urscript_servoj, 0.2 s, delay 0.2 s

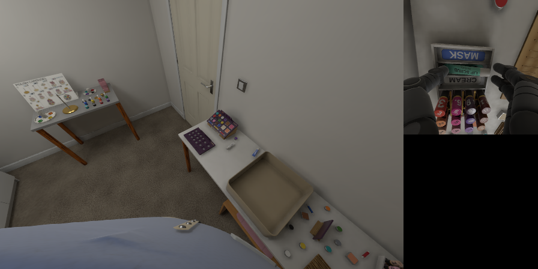R joints 72 92 -126 75 -44 15 -73, 263 -963 51, -11 6 -99, -86 49 13, 97, tips 0 -61 176, 15 58 178, -15 59 178. Torso joints 935. Base. Camera 126 12 968, 61 22 -76, 33 -95 -1
servoj([1.2530, 1.5986, -2.2025, 1.3047, -0.7604, 0.2549, -1.2693])
rq_move(93)
set_thumb([0.000, -0.061, 0.176])
set_index([0.015, 0.058, 0.178])
set_middle([-0.015, 0.059, 0.178])
set_torso([0.935])
set_base([0.000, 0.000, 0.0000])

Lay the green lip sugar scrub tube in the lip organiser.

servoj([1.2573, 1.6399, -2.1927, 1.3635, -0.7229, 0.1854, -1.2556])
rq_move(91)
set_index([0.015, 0.059, 0.178])
set_base([0.000, 0.000, -0.0006])
